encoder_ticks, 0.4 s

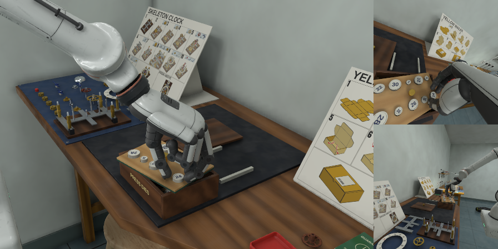R joints 18 -10 136 -27 23 25, 504 -147 100, 0 0 -100, 87 -50 0, 24, tips 22 43 177, 34 89 178, 9 89 178, -14 58 85, -31 56 78. Torso joints 469. Base. Camera 178 -754 555, 44 78 -45, 87 -49 1
2248,1929,3590,1736,2309,2327,24,22,43,177,34,89,178,9,89,178,-14,58,85,-31,56,78,469,0,0,2048

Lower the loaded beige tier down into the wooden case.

2269,1924,3569,1918,2322,2064,24,21,44,177,34,90,178,9,89,178,-14,58,90,-30,56,84,469,0,0,2048
